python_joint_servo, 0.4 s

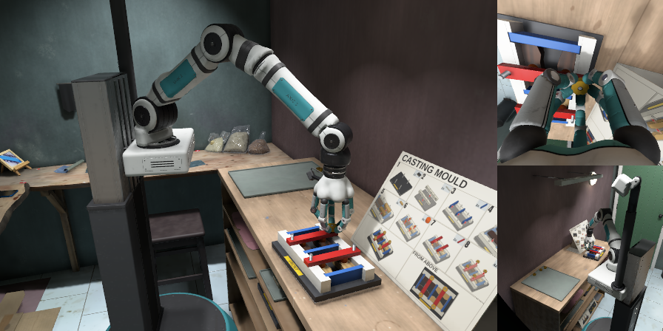R joints 34 47 84 0 49 -5, 574 -342 85, 0 0 -100, 88 -48 0, 23, tips 0 -19 147, 19 -5 147, 12 15 146, -11 16 146, -18 -6 146. Torso joints 713. Base. Camera 295 -1234 584, 6 94 -33, 100 -7 -3
arm.servo_j([0.589, 0.816, 1.470, 0.004, 0.853, -0.086])
arm.gripper.move(0.023)
arm.move_thumb(0.000, -0.019, 0.147)
arm.move_index(0.019, -0.005, 0.147)
arm.move_middle(0.012, 0.015, 0.146)
arm.move_ring(-0.011, 0.016, 0.146)
arm.move_little(-0.018, -0.006, 0.146)
torso.move(0.713)
base.move(0.000, 0.000, 0.000)

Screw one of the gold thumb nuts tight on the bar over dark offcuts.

arm.servo_j([0.589, 0.816, 1.469, 0.004, 0.856, 0.653])
arm.gripper.move(0.008)
arm.move_thumb(0.000, 0.003, 0.133)
arm.move_index(-0.012, 0.003, 0.126)
arm.move_middle(-0.006, -0.009, 0.125)
arm.move_ring(0.005, -0.010, 0.125)
arm.move_little(0.011, 0.004, 0.126)
